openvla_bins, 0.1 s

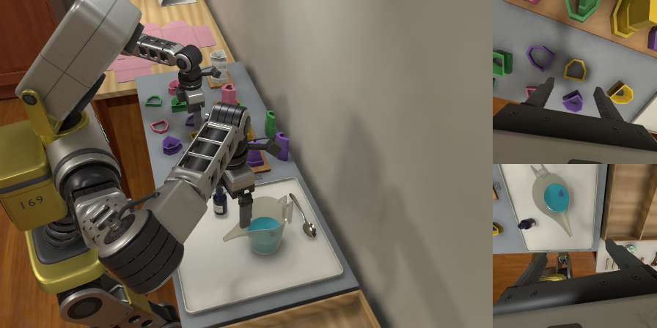R -31 77 903, -1 72 70, 46 62 -63, 110. L -162 -145 1372, -1 72 70, 35 65 -67, 75. Base. Camera 1806, 1 -72 -70

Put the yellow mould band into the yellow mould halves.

128 128 128 128 128 128 255 128 138 138 128 128 128 175 128 128 128
